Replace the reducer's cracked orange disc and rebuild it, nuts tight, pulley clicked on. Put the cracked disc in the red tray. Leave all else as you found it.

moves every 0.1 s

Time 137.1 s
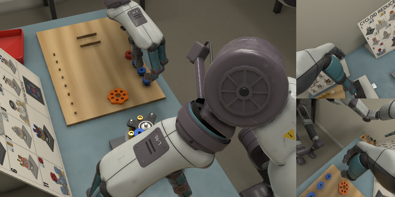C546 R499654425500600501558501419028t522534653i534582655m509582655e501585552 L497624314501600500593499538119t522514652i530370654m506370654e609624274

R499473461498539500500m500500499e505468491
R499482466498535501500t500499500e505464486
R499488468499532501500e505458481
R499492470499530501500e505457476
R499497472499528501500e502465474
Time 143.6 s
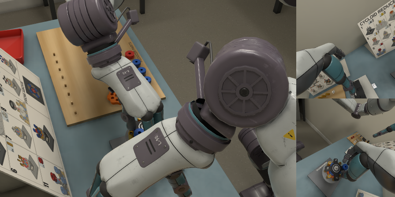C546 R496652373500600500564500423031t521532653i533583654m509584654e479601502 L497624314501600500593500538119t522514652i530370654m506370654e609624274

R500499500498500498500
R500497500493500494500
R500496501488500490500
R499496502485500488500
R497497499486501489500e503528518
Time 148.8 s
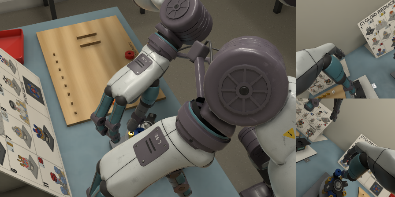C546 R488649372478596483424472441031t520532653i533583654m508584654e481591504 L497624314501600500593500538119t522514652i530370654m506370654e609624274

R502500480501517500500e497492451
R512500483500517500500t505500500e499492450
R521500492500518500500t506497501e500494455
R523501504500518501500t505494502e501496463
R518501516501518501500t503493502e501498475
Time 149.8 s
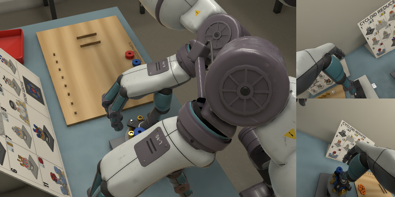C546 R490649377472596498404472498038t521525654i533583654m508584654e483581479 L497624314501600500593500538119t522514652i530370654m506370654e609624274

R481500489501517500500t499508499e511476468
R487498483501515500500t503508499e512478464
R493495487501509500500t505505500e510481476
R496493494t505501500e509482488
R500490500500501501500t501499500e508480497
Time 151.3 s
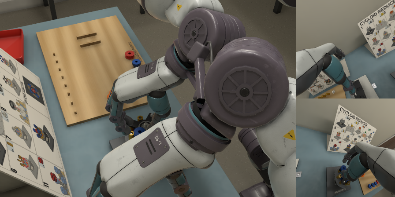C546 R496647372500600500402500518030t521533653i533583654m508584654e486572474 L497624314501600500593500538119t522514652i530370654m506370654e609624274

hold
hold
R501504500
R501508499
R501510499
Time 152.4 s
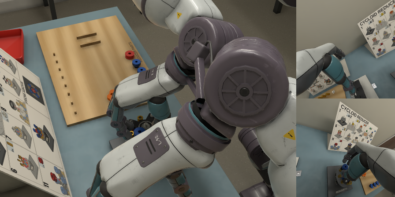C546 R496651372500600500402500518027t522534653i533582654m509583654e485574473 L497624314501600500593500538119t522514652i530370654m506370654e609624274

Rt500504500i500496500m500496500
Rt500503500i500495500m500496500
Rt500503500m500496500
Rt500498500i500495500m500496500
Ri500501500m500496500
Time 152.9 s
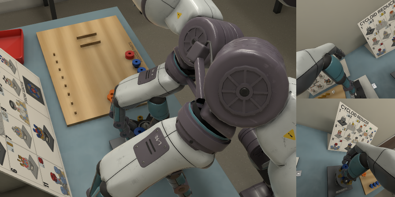C546 R496651372500600500402500518018t522537653i534576655m509576654e485574473 L497624314501600500593500538119t522514652i530370654m506370654e609624274

R500500500500500499500i500501500m500499500
Rt500505499i500497499
Rt501510498i499494499m500498499
Rt501513497i499493498m499496498
Rt500507499i499496499m499497499
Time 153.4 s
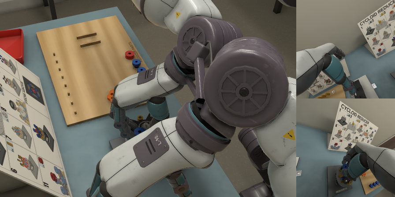C546 R496651372501600500402501518016t521539653i534575655m509576654e485574473 L497624314501600500593499538119t522514652i530370654m506370654e609624274

Ri499495499
Rm500497499
Rt501508498
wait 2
R500501501500480500500e498499521
R500501501500460500500
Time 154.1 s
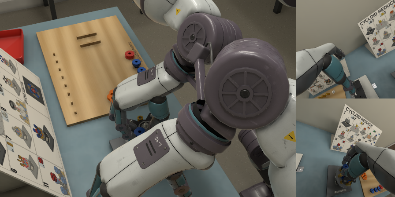C546 R496651372500600501400500499015t522540653i533574655m509575654e485574476 L497624314501600500593499538119t522514652i530370654m506370654e609624274

R499500502499451500500i499495498m500496498e495508556
R499501502499450499500t500509498m500496499
R500500501499450499500t500510498i499494498m500496499e498517555
R499500501498452499500t499510497i499493498
R499500501498456499500m500496498e503509540
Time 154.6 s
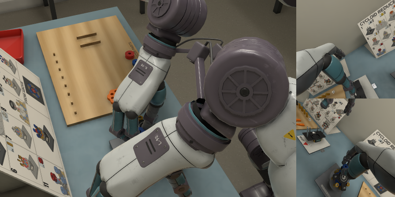C546 R496651373500600501436501423014t522540653i534574655m509575654e483580501 L497624314501600500593500538119t522514652i530370654m506370654e609624274

R499501501498460499500
R499500500499462499500e502508521
R499500500499464498500
R499500500499465499500
R499500500499465499500
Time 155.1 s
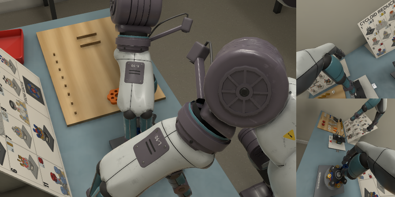C546 R496651373499600501497501400014t522540653i534574655m509575654e483586511 L497624314501600500593500538119t522514652i530370654m506370654e609625274

R499500500499465499500e493526496
R499500499500466498500
R499500499500464499500
R499501499500460499500e492529474
R499501499500457499500
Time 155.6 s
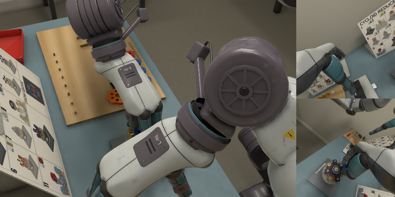C546 R496651373499600499560500420014t522540653i534574655m509575654e480600505 L497624314501600500593500538119t522514652i530370654m506370654e609625274

R499500499501454499500e494519457
R499500499501451499500
R499500498501450500500e498508445
R500501498502450500500e501498445
R500500498502450501500e504489446
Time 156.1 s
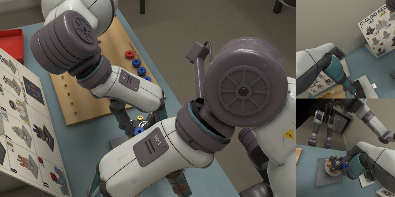C546 R495651373500600498600500495014t522540653i534574655m509575654e478606482 L497624314501600500593499538119t522514652i530370654m506370654e609624274

R500500498502449501500
R500500498502449501500e508483450
R500500498502454501500e510463459
R500497499502472501500e509459476 Le499501500
R500496500e506473490
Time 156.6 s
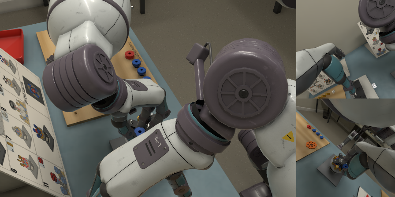C546 R496650372501600499579500561014t522540653i534574655m509575654e482595462 L497624314501600500593499538119t522514652i530370654m506370654e608625274

R500494500e504480496 Le502497500
R500495501t499508498i499494498m500496499e503486498
R499489499t498506499i499495499m500497500e502487499
R500493500i499495498e501496500
Rt500507498e501496500
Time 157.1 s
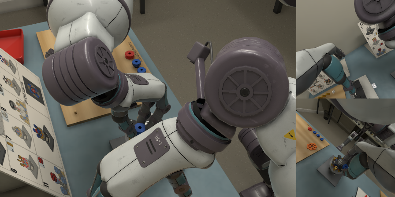C546 R496647372500600500579500561015t520539653i534573654m509576655e484588461 L497624314501600500593500538119t522514652i530370654m506370654e609624274

Ri499496498
hold
hold
R502499512500506500500
R504498525500513500500
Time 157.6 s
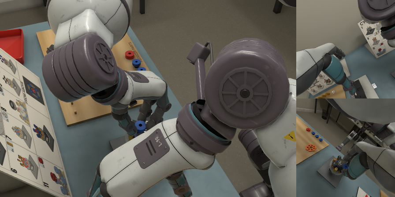C546 R496647375500600500583500556014t520540653i534573654m509576655e483588462 L497624314501600500593499538119t522514652i530370654m506370654e609624274

R505498544500522500500t502508498i499496499m500496498e492497560
R506498557499530500500t502509498m500495498e494496580
R507497565499534499500t502510498i499495499e499498594
R508498567500535498500t501511497i499494498m500495498e507499598
R509507565500535498500e514505597
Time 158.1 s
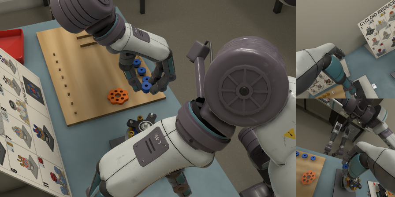C546 R499646405499600500600501505014t521540653i534573654m509575655e482586503 L497624314500600500593500538119t522514652i530370654m506370654e609624274

R509521563500534499500e521512597
R507535556500531499500e524519586
R506546549500526499500e524525572
R505549535500519498500e518526550
R503545522499512499500e513520531
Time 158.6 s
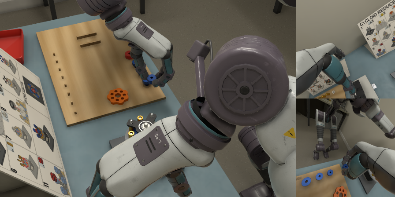C546 R502664428500600500592500461014t521540653i534573654m509575655e492595542 L497624314500600500593500538119t522514652i530370654m506370654e609624274

R502535511
R501522504500502500500
R500512500
R500509500t501507499i499496499m500496499
R500505500t500503499i500498499m500499499
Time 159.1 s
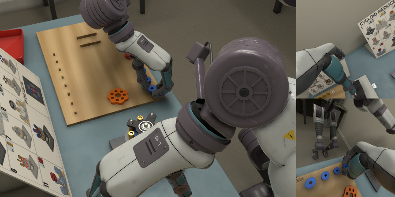C546 R503676431500600500590500457014t521540653i534573654m509575655e494601545 L497624314501600500593500538119t522514652i530370654m506370654e609624274

R500502500t500500499i500501500m500501500
Rt500500499
Rt500499500i500501500m500501500
Ri500501500m500501500
Rt500497500i500503500m500503500
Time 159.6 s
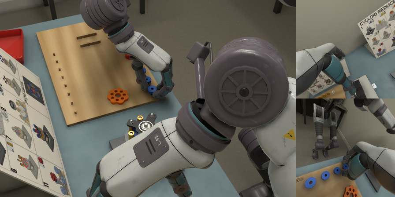C546 R503676431500600500590500457018t521538653i535575654m509577655e494601545 L497624314501600500593500538119t522514652i530370654m506370654e609624274

Rt500494500i500508500m500507500
Ri499508500
Rt500497501i499505500m500503500
hold
Rt501501500
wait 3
R500497500
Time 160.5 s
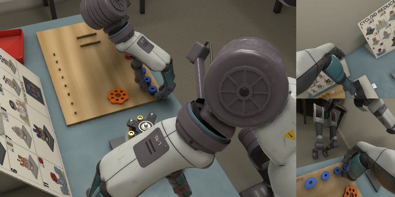C546 R503676431500600500590500457029t521533653i533583654m509583655e494601545 L497624314501600500593500538119t522514652i530370654m506370654e609624274

R500494500
R500491500
R500488500e501492500
R500485500
R500482498500501500500t500497500i500502500m500502500
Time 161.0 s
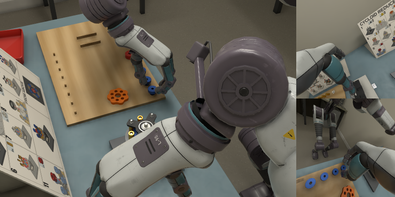C546 R503671431500600500590500457029t521533653i533583654m509583655e494598546 L497624314501600500593500538119t522514652i530370654m506370654e609624274

R500479494500505500500t500494500i500505500m500506500
R499476489500509500500t500491500i500509500m500509500
R499475485500513500500t500489500i500510500m500510500e502487500
R499476482500516500500t500489500i500511500m500511500e502485499
R499476480500517499500t500489500i500511500m500511500e502484499
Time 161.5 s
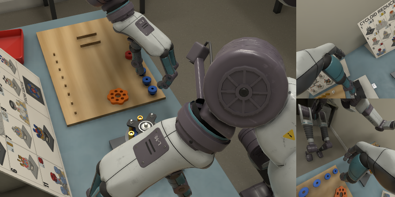C546 R502659425500600500581500441054t521521653i534595655m509595655e495593546 L497624314501600500593499538119t522514652i530370654m506370654e609624274

R498476479499517499500t500489500i500511500m500511500
R498478478499519500500t500489500i500511500m500511500
R498480477499521500500t500488500i500511500m500511500
R499483474499523500500t500489500i500510500m500510500e502481495
R498488472499524500500t500493500i500506500e501479491
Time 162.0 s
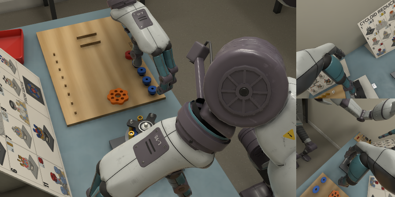C546 R502648413501600500555499416089t521503653i534613655m509613655e495584543 L497624314501600500593499538119t522514652i530370654m506370654e609624274

R498493470499525501500e500480489
R498498470499526501500e497489487
R498500470499526500500e495492484
R498502470499526500500e493494482
R499503470499526501500e491498479
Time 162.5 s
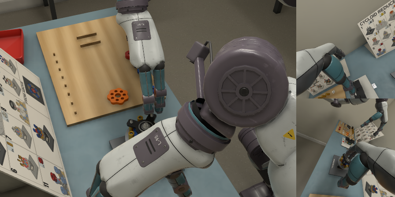C546 R501646399501600500516500401095t521500653i534615655m509616655e493577535 L497624314501600500593499538119t522514652i530370654m506370654e609624274

R499502470499525501500e491496476
R498502473499523501500e494488475
R498501477499520502500e497482475
R499502481499516502500e497487477
R500501484499513501500e494500481
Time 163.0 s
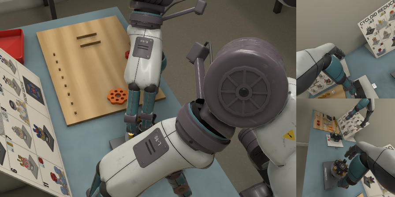C546 R500647384500600499473499404095t521500653i534615655m509616655e490572522 L497624314501600500593499538119t522514652i530370654m506370654e609624274

R499502489500510501500e493507487
R499501493500507501500e494509491
R500501496
hold
hold
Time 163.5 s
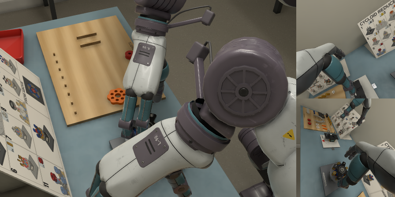C546 R500647380500600499463499407095t521500653i534615655m509616655e488574517 L497624314501600500593499538119t522514652i530370654m506370654e609624274

hold
R499508501
R499516501
R499519501
R499516500
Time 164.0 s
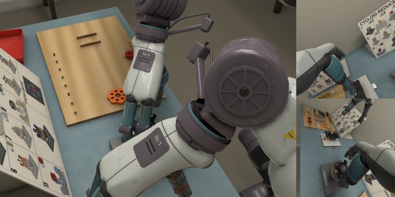C546 R500652380500600499463499407095t521500653i534615655m509616655e487577517 L497624314501600500593500538119t522514652i530370654m506370654e609624274

R499512500
R500509500
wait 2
R500500500
Rt500504500i500497500m500497500
Rt500506500i500495500m500495500
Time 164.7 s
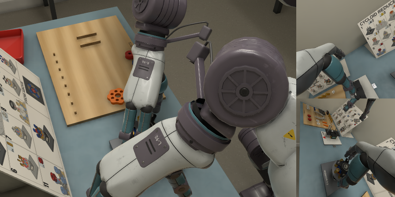C546 R499656380500600499463499407094t521501653i534615655m509615655e486580517 L497624314501600500593500538119t522514652i530370654m506370654e609624274

Rt500506500
Rt500505500i500495500m500495500
Rt500505500i500495500m500495500
Rt500505500i500495500m500495500
Rt500501500i501500500m500500499
Rt500506500i500498500m500498499
Rt501512500i499496500m500495499
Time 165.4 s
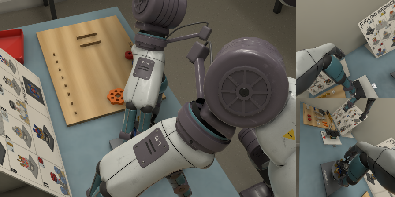C546 R499656380500600499463499407080t521508653i534608655m509609654e486580517 L497624314501600500593500538119t522514652i530370654m506370654e609624274

Rt501515500i499493500m500493500
hold
Rt501516500i499492500m500492500
hold
Rm501493499
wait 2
R500498500e502494499
R500496500e502494499
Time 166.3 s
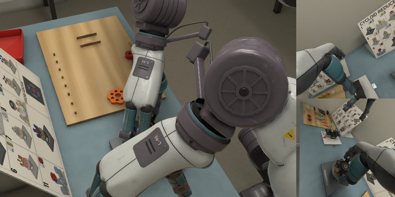C546 R499656381500600499463499407077t522509653i534607655m508607654e486579517 L497624314501600500593500538119t522514652i530370654m506370654e609624274

R500494499
R500493499
R500491500
R500487500
R500484500
